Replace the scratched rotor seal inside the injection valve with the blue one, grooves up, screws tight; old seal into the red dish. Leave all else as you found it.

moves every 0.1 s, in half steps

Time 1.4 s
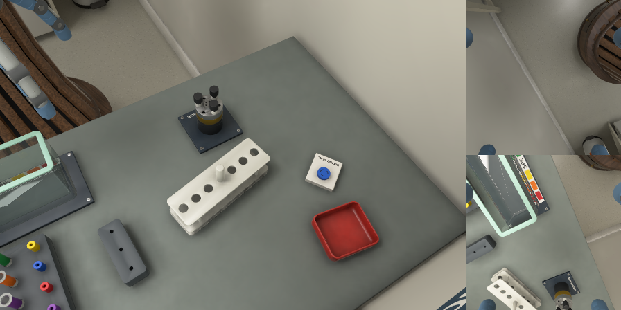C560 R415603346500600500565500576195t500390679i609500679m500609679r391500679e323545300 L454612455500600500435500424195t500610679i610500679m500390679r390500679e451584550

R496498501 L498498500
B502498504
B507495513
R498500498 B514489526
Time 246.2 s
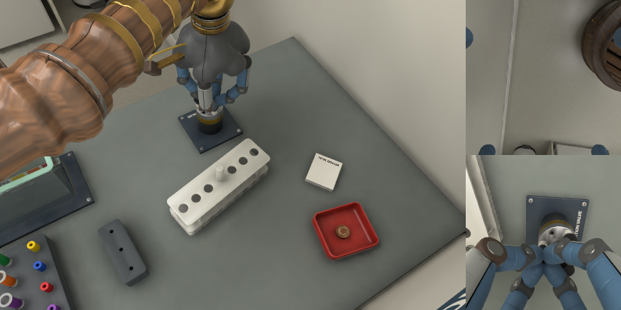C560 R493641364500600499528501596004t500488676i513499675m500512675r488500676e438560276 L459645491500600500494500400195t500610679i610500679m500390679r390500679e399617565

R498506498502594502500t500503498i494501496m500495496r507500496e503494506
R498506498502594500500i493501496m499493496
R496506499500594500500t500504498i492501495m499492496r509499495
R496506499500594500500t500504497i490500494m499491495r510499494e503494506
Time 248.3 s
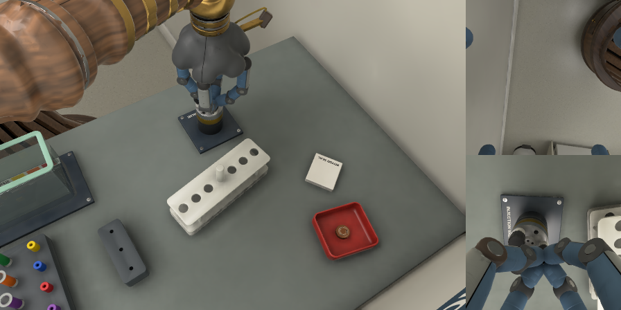C560 R493641364500600500480500402003t500489675i513499675m500512675r488500675e437547279 L459645491500600500494500400195t500610679i610500679m500390679r390500679e399617565

R498490500500492500500t500499500i497501498m500497498r503500498
R498486500500458500500t500493503i505501502m500505502r495500502e502502502
R498486498502424498500t500490504i509500504m500509504r491500504e499508496
R496492499500410500500e501516494
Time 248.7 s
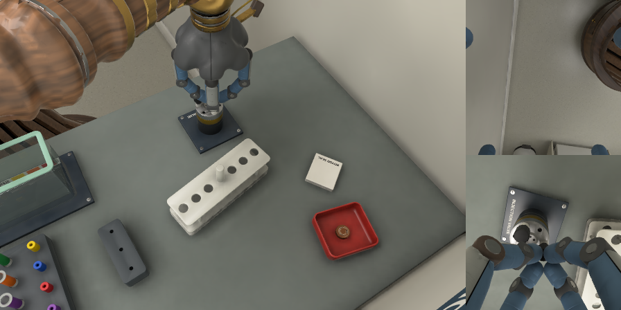C560 R493639364500600500510500400013t500483677i516500677m501516676r484500677e436547278 L459645491500600500494500400195t500610679i610500679m500390679r390500679e399617565

R498496498500406500500r494500502e506526497
R500498500500406500500
R498500502500406500500e506520501
R497500505500406500500
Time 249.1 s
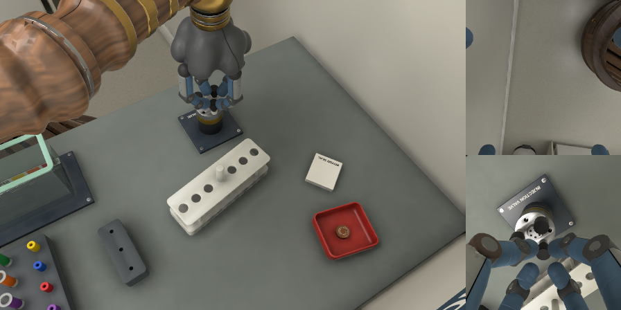C560 R493639365500600500573500431022t500479679i521500679m501521679r479500679e437552278 L459645491500600500494500400195t500610679i610500679m500390679r390500679e399617565

R497498505500406500500e509520504
R497498505500406500500
R499500506500406500500e509518506
R499500508500406500500
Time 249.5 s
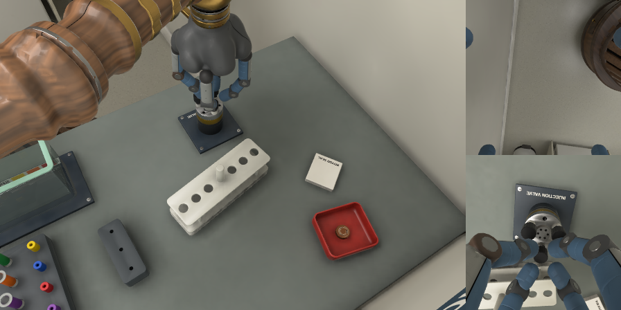C560 R493639366500600501600500497022t500479679i521500679m501521679r479500679e438556278 L459645491500600500494500400195t500610679i610500679m500390679r390500679e399617565

R497498509500404500500e510516508
R497500507500402500500e510514508
R497500509500402500500
R497498509500402500500e510516508
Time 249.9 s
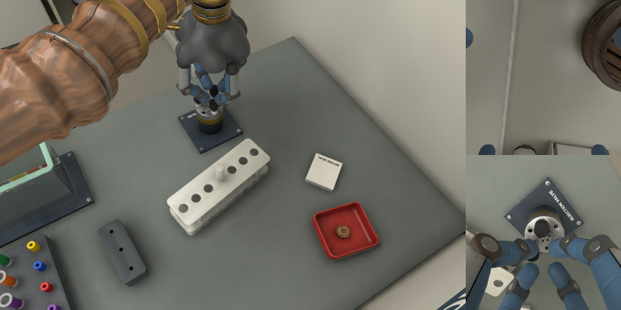C560 R493639368499600500576500565022t500479679i521500679m501521679r479500679e440559279 L459645491500600500494500400195t500610679i610500679m500390679r390500679e399617565

R497498509500402500500e510512510
R497498509500404498500e510510512
R497500509500404498500e510516510
R497500509500402500500e510516510
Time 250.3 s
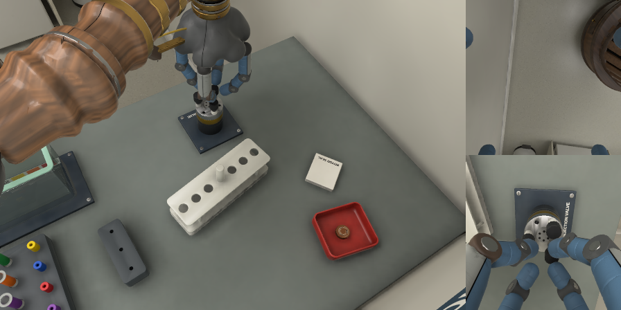C560 R493639371500600500512500599022t500479679i521500679m501521679r479500679e441561280 L459645491500600500494500400195t500610679i610500679m500390679r390500679e399617565

R497500509500402500500e507514507
R497498507500406500500e508510509
R497498505500406500500
R499498504500406500500e505508505
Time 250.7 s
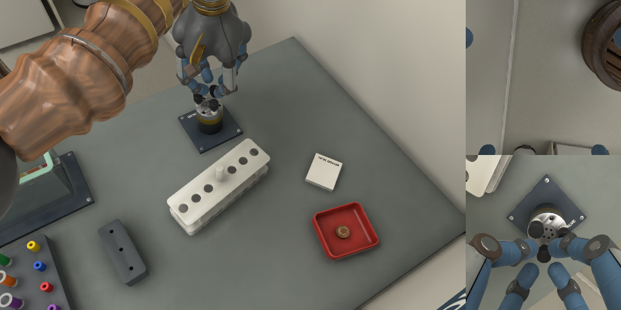C560 R493639373500600499442500581022t500479679i521500679m501521679r479500679e442564281 L459645491500600500494500400195t500610679i610500679m500390679r390500679e399617565

R499500504500406500500
R499498504500408500500e505510505
R496498503502408500500
R498498498502406498500e500510498
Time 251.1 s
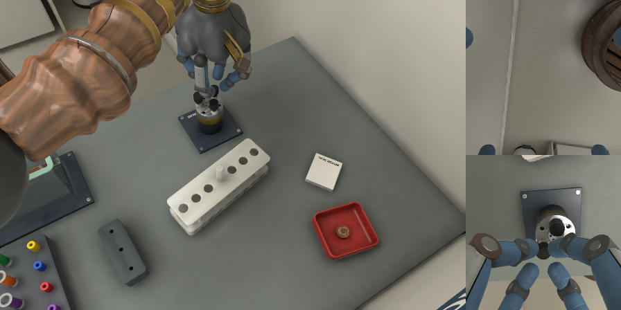C560 R493639374500600500403500524022t500479679i521500679m501521679r479500679e443566282 L459645491500600499494499400195t500610679i610500679m500390679r390500679e399617565

R498500498500406498500
R498500498500406500500e502508502
R498500498500406500500
R498500498500406500500e503506504
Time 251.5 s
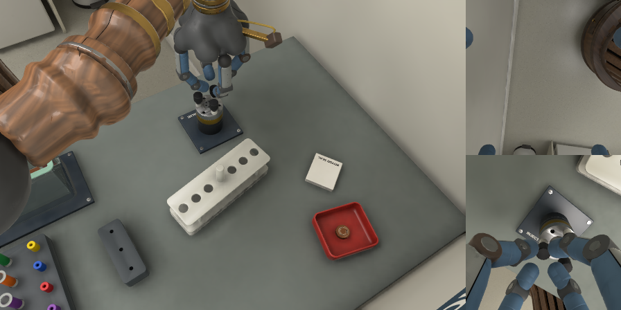C560 R493639374500600500411500454022t500479679i521500679m501521679r479500679e443567282 L459645491500600500494500400195t500610679i610500679m500390679r390500679e399617565

R498504498500412500500
R498510498500444500500
R498516498500478500500
R498512498
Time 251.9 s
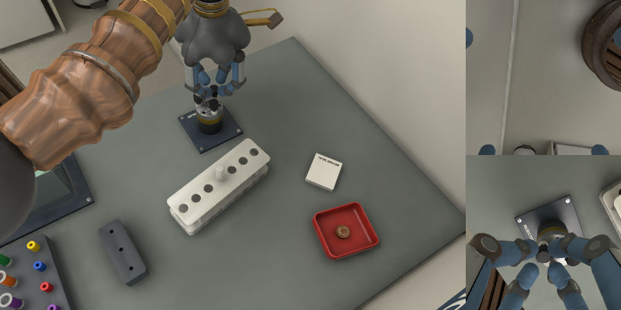C560 R493641374500600500440500420022t500479679i521500679m501521679r479500679e443570282 L459645491500600500494500400195t500610679i610500679m500390679r390500679e399617565

hold
hold
Rt500503500i497500500m499498500r502500500
Rt500505500i495500500m499495500r505500500
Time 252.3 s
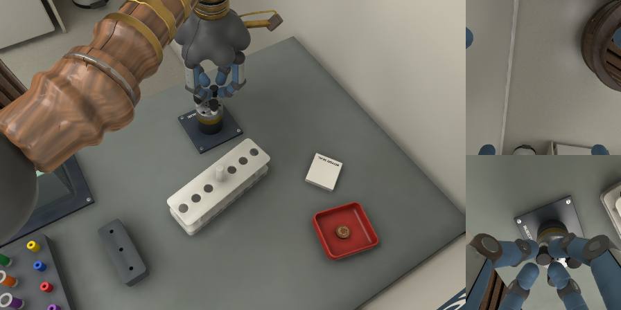C560 R493642374500600500440500420020t500480679i520500679m500520679r479500679e443570282 L459645491500600500494500400195t500610679i610500679m500390679r390500679e399617565

Rt500505500
Rt500502499i496500498m500497498r503500498
Rt500505497i492500495m500492495r507500496
Rt500508495i487500492m500487492r511500493
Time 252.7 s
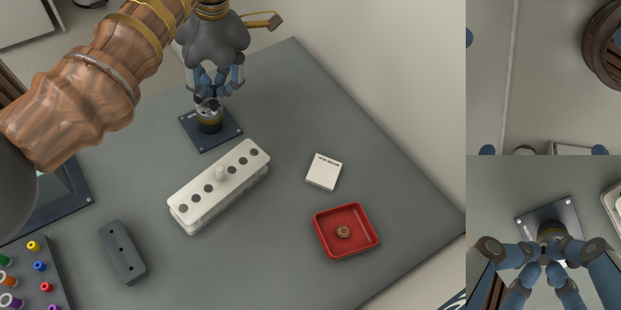C560 R493642374500600500440500420014t500483679i517500679m500517678r483500678e443570282 L459645491500600500494500400195t500610679i610500679m500390679r390500679e399617565

R498498498502506500500t500509494i486500492m500486492r512500493
R498498498502536500500t500507496i489500494m500489494r509500495e500496500
R498496498500572500500
R498496498500590500500t500507496i488501494m501489494r510500495e503492506
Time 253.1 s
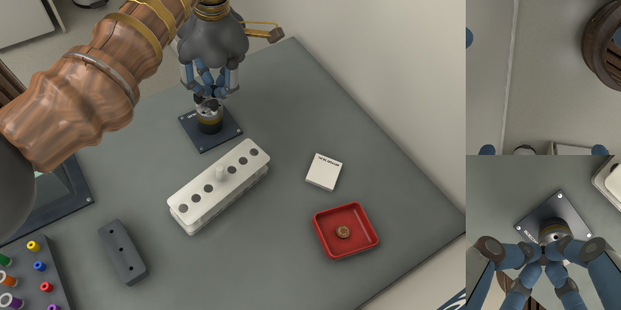C560 R493642374500600500415500447013t500483678i517499678m501516678r484500677e443569282 L459645491500600500494500400195t500610679i610500679m500390679r390500679e399617565

R498498498500594498500t500509495i486501492m500487493r511500494
R498498498500594498500t500510494i484501491m499486492r513499493
R498496498500594500500t500511494m500485492r514500492e503496504
R498498498500594500500
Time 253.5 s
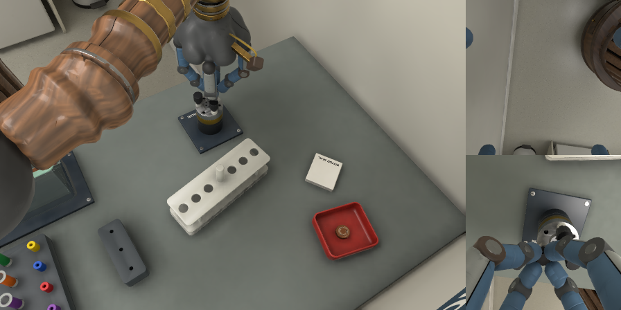C560 R493642374500600499401500516012t500484678i516499678m500516678r484500677e443568282 L459645491500600500494500400195t500610679i610500679m500390679r390500679e399617565

R498498498500594500500e503496504
R498498498500594500500t500507496i489501494m500489494r509499495
R498498498500594500500t500504498i494501496m500494497r504499498e503498504
R498500498500594500500t500502499i495501498m500496498r503499499
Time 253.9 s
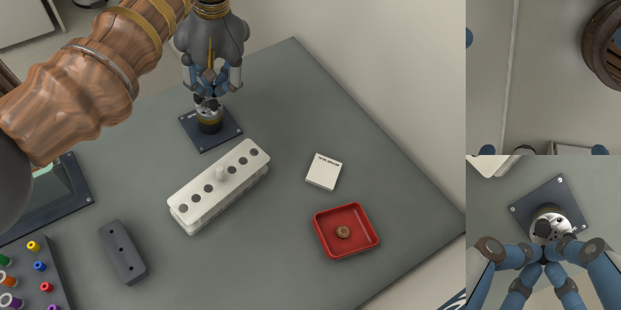C560 R493642374500600499436500577012t500484678i516499678m500516678r484500677e443567282 L459645491500600500494500400195t500610679i610500679m500390679r390500679e399617565

R498500498500594500500e503494506
R498500498500594500500
R498500498500594500500t500503498e500496500
R498500498500594500500
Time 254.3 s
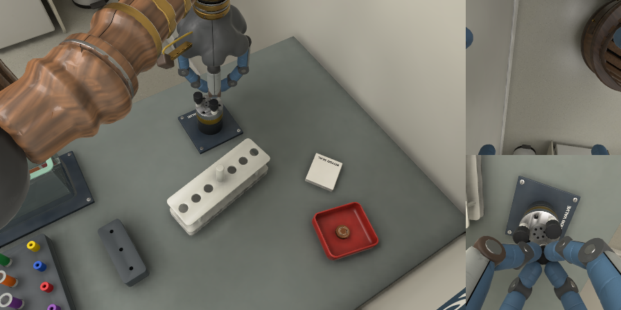C560 R493642374500600499503501600012t500484678i516499678m500516678r484500678e443566282 L459645491500600500494500400195t500610679i610500679m500390679r390500679e399617565

R498502498500594500500i496501497e500494500
R498502498502594500500
R498502498500594500500r504500498e500496500
R498502498500594500500
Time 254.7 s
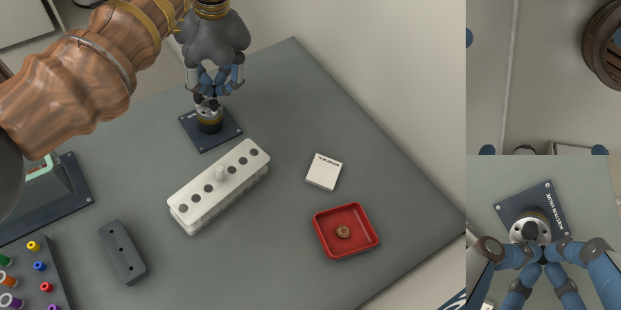C560 R493642374500600500568501573012t500484677i515500677m500516678r484500678e443564282 L459645491500600500494500400195t500610679i610500679m500390679r390500679e399617565

R498500498500594500500e500496500
R497500496502594500500e498492498
R498502498500594500500
R498500498500592500500i497501499e503494506
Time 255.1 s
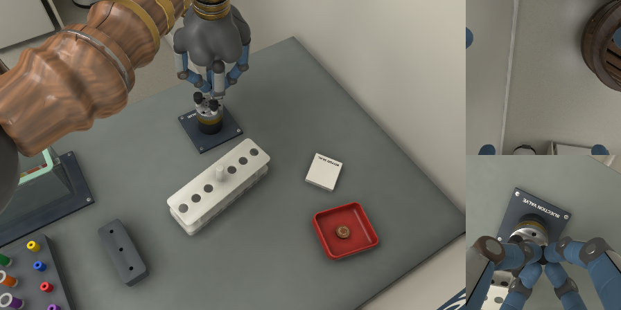C560 R493642374500600500599500510012t500484677i515500677m500516678r484500678e443562283 L459645491500600500494500400195t500610679i610500679m500390679r390500679e399617565

R498500498502592500500m499495498
R498502498502594500500e500494502
R498502498500594500500
R498502498500594500500e500490502
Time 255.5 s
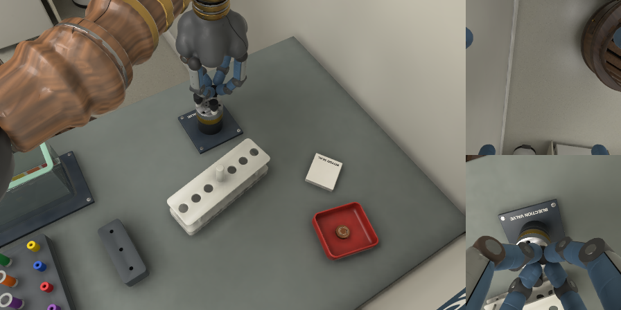C560 R493642374500600500582500443011t500484677i515500677m500515678r484500678e443560283 L459645491500600500494500400195t500610679i610500679m500390679r390500679e399617565

R498502498500594500500r504499497
R496502499500594500500e500492502
R496502499500594500500
R498502498500594500500m499495497e501488504
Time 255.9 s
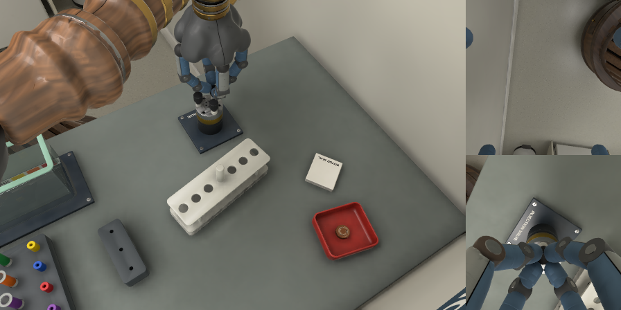C560 R493642374500600500524500403011t500485677i515500677m500516678r485500676e443557283 L459645491500600500494500400195t500610679i610500679m500390679r390500679e399617565

R498502498502594500500r503499499
R496500499502576500500
R496500499500538500500r503500499e500494502
hold
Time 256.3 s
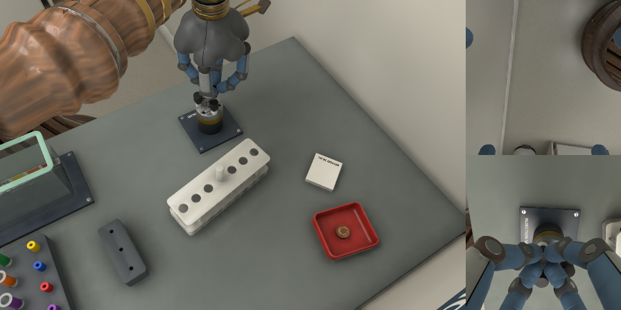C560 R493642374500600500480500402010t500485677i515500677m500515677r485500677e442554283 L459645491500600500494500400195t500610679i610500679m500390679r390500679e399617565

Ri497500499
R498502498
R498498498t500501500i498500499m500498499r501500500
R498492498t500501500i500500499m500499500r501500500
R498488498500480500500t500499500i501500500m500501500r499500500
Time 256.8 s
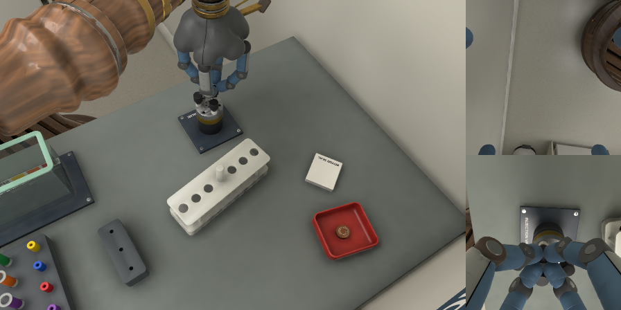C560 R493641374500600500482500402008t500486677i514500677m500514677r486500677e442554284 L459645491500600500494500400195t500610679i610500679m500390679r390500679e399617565

R498488498500444500500t500497500i503500500m500504500r497500500
R498488498500416500500t500495501i505500501m500506501r495500501e502512498
R498494498500406500500t500495502i505500502m500505502r495500502e502510500
R498496498500406500500m500504502r496500502
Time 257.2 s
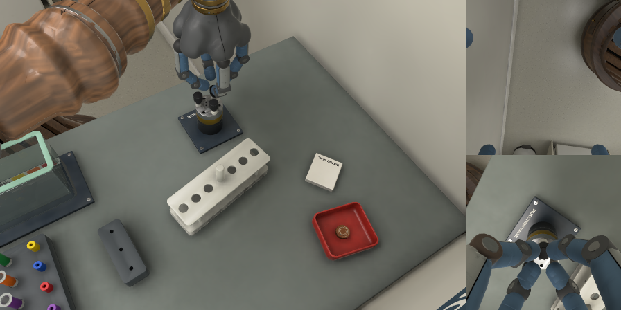C560 R493639374500600500543500410019t500480678i519500678m500519678r481500678e442555283 L459645491500600499494499400195t500610679i610500679m500390679r390500679e399617565

R495498497500406500500t500498501e501520496
R493498495500406500500i501500500e502516498
R493500495500408500500t500499500i501500500e502514500
R493500495500408500500r499500500
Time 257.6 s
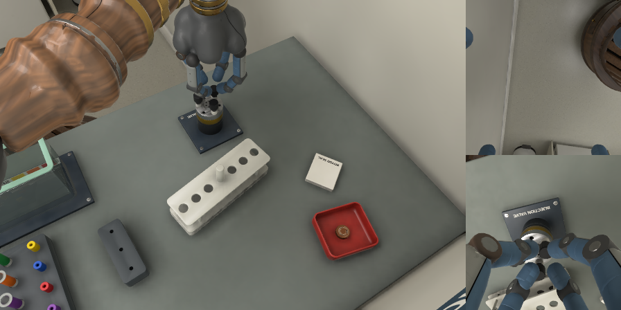C560 R492639373500600500591500459022t500479679i521500679m500521679r480500678e442559282 L459645491500600500494500400195t500610679i610500679m500390679r390500679e399617565

R491498496500406500500e499514496
R491498496500406500500e499512496
R491500494500406500500e499514496
R491500494500406500500e499514496
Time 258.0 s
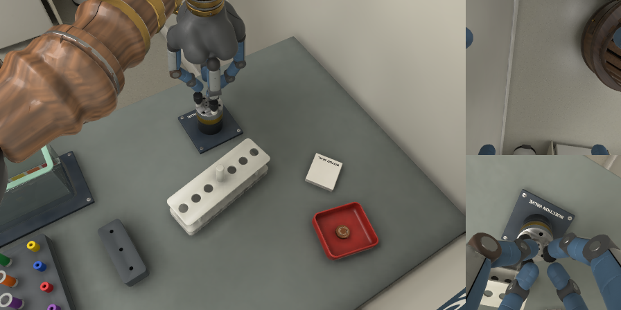C560 R490639372500600500595500530022t500479679i521500679m500521679r479500678e441561280 L459645491500600500494500400195t500610679i610500679m500390679r390500679e399617565

R491500494500406500500e500510498
R489498494500408500500e500512498
R489498494500408500500e500512498
R489498494500406500500e500512498
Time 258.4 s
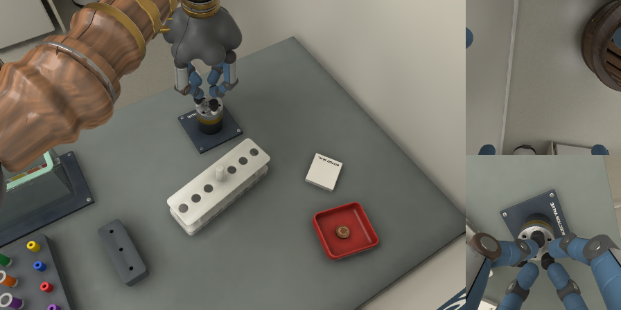C560 R488639371500600500552500585022t500479679i521500679m500521679r479500678e440563279 L459645491500600500494500400195t500610679i610500679m500390679r390500679e399617565

R489500494500406500500e500508500
R489500494500406500500e500508500
R490498492500406500500e497510494
R490498492500406500500e497512494
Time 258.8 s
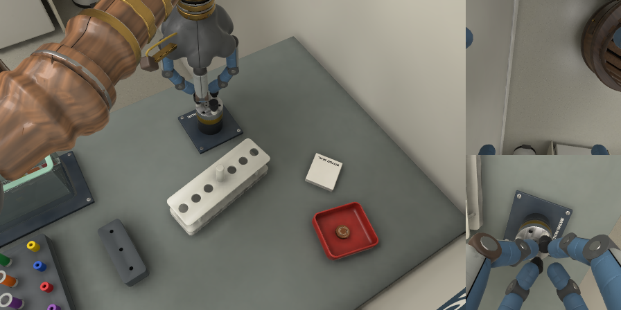C560 R487639370499600500483500599022t500479679i521500679m500521679r479500678e439565277 L459645491500600500494500400195t500610679i610500679m500390679r390500679e399617565

R491500494500406498500e500510500
R491500496500408498500e500506500
R491498496500408500500e500506500
R493498497500406500500e500512498
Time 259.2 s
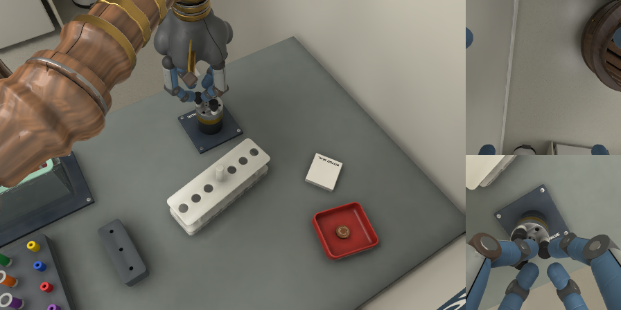C560 R485639369500600500423500563022t500479679i521500679m500521679r479500678e439566276 L459645491500600499494499400195t500610679i610500679m500390679r390500679e399617565

R495498497500406500500
R495498497500406500500e500508498
R495500497500406500500
R496500499500406500500e500506498
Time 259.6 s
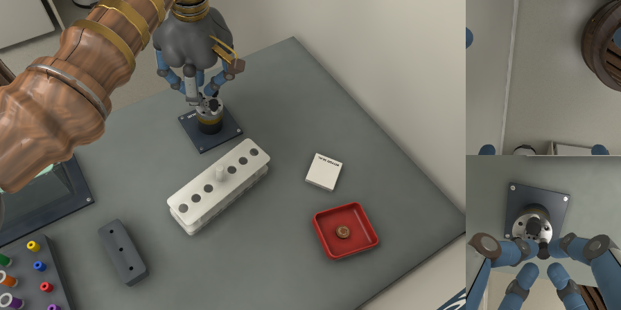C560 R485639369500600500400500496022t500479679i521500679m500521679r479500678e438569276 L459645491500600500494500400195t500610679i610500679m500390679r390500679e399617565

R496500499500406500500
R498498498500408498500e503506504
R498500498500408498500
R498504498500410500500e502510502
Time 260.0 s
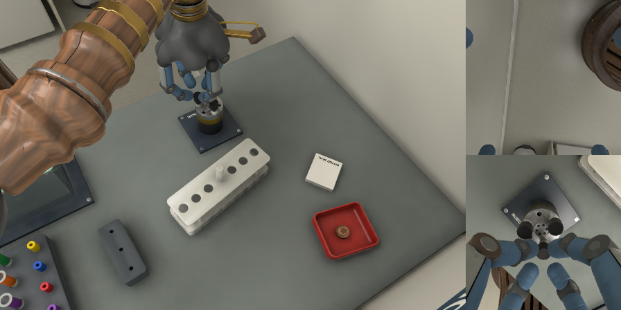C560 R485639369501600500427500432022t500479679i521500679m500521679r479500678e438570276 L459645491500600500494500400195t500610679i610500679m500390679r390500679e399617565

R498510498500442500500
R498516498500480500500
R498514498
hold
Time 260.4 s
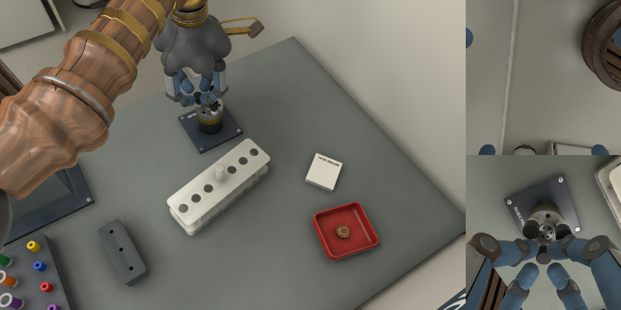C560 R485642369500600499439500420022t500479679i519500678m500521679r479500678e438572276 L459645491500600500494500400195t500610679i610500679m500390679r390500679e399617565

Ri503500501
R498500498502500500500
hold
Rt500502500i501500501m500498500r501500500
Rt500504500i498500501m500495500r504500500
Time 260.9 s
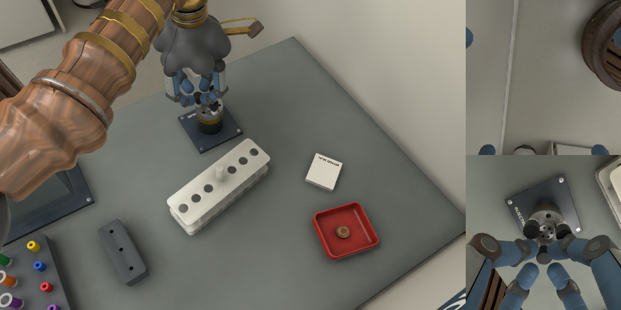C560 R484642369501600500440500420021t500480679i519500678m500520679r479500678e438572275 L459645491500600500494500400195t500610679i610500679m500390679r390500679e399617565

Rt500504500
Rt500504500i497500501r504500500
Rt500502498i497499498m501496497r503500498
Rt500506496i491500494m501490493r509500494
Rt500510493i485500490m501484490r514500491
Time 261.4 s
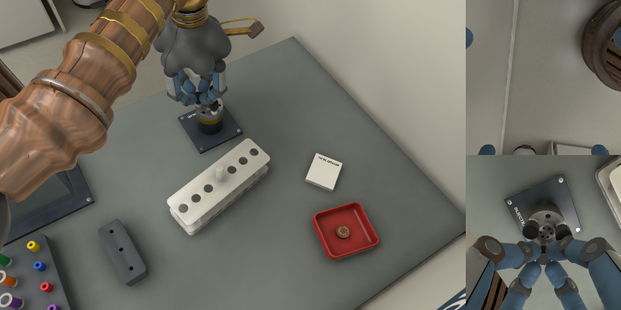C560 R485642369501600500439500420014t500483678i517500678m500516678r484500677e438572275 L459645491500600500494500400195t500610679i610500679m500390679r390500679e399617565

Rt500506496i490500494m500490494r508500495
R498498498500504500500t500506497r507500496
R498498498500536500500t500503498i494500497m501494497r503500498
R498498498500572500500t500502499i496500498m501496498r502500499e503496504
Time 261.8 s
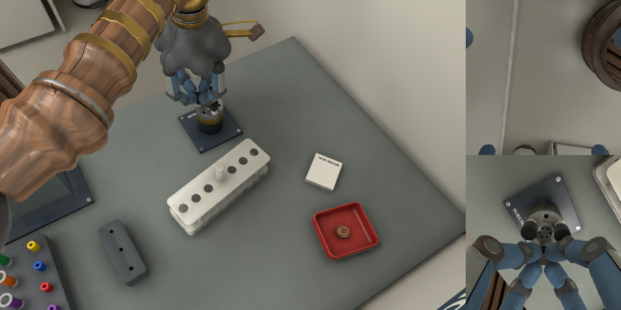C560 R485642369500600500431500428013t500483677i516500677m500516677r484500677e438572275 L459645491500600500494500400195t500610679i610500679m500390679r390500679e399617565

R498498498500590500500
R498498498500594500500m500496498r502500499e503496504
R498500498500594500500i496501498
R498500498500594500500e503496504
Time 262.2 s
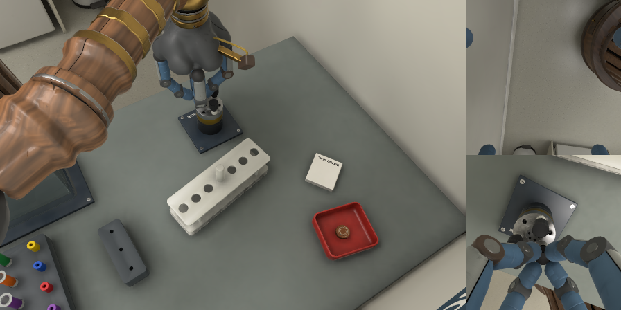C560 R485642369500600500401500490013t500483677i517500677m500516677r484500677e438571275 L459645491500600500494500400195t500610679i610500679m500390679r390500679e399617565

R498500498500594500500
R498500498500594500500
R498500498500594500500e503498504
R498500498500594500500
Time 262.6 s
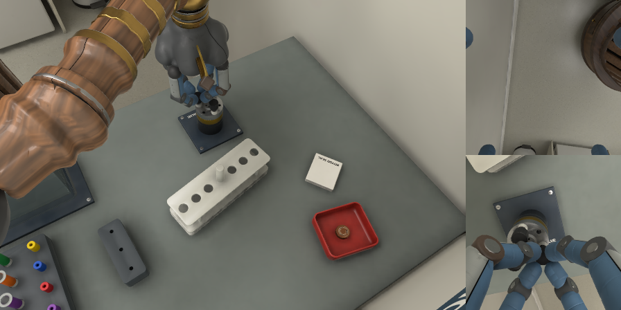C560 R485642369500600500418500558013t500483677i516500677m500516677r484500677e438570276 L459645491500600500494500400195t500610679i610500679m500390679r390500679e399617565

R498498498500594500500r503499499e503496504
R498498498500594500500
R498500498500594500500i496502498e503496504
R498500498500594500500
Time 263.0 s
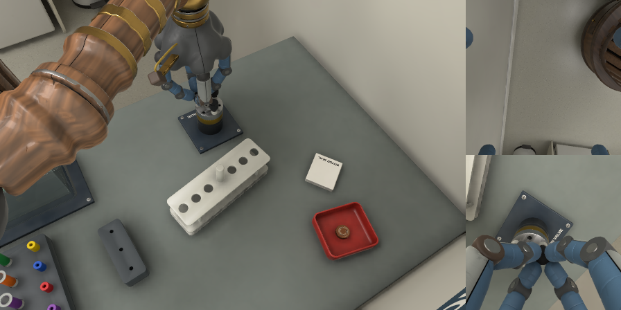C560 R485642369500600500477500597013t500483677i516500677m500516677r484500677e438569276 L459645491500600500494500400195t500610679i610500679m500390679r390500679e399617565

R498500498500594500500e503496504
R498500498500592500500i497501498
R498500498500592500500e500500498
R498500498502594500500m499496498
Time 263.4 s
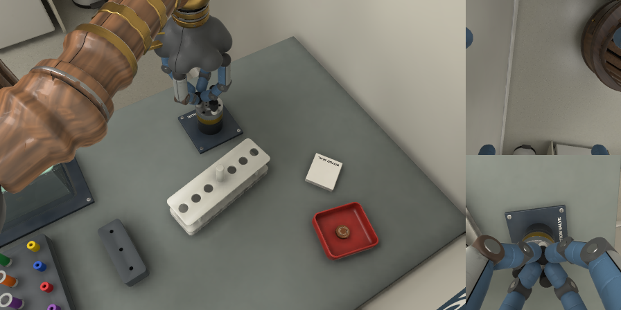C560 R485642369500600500546501589013t500483677i515501676m500516677r483500677e438568276 L459645491500600500494500400195t500610679i610500679m500390679r390500679e399617565

R498500498500594500500i498500499e500494500
R498500498500594500500
R498500498500594500500e500494500
R497500496502594500500
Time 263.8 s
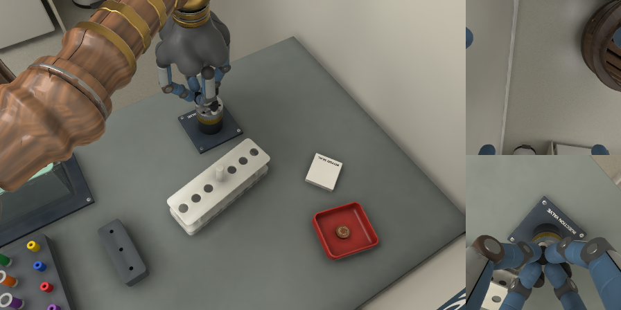C560 R485642369500600500593500536012t500483677i515501676m499516677r483500677e438567276 L459645491500600500494500400195t500610679i610500679m500390679r390500679e399617565

R497500496500594500500e500496500
R496500499500594500500r503499498
R496500499500594500500e500494500
R498500498502594500500
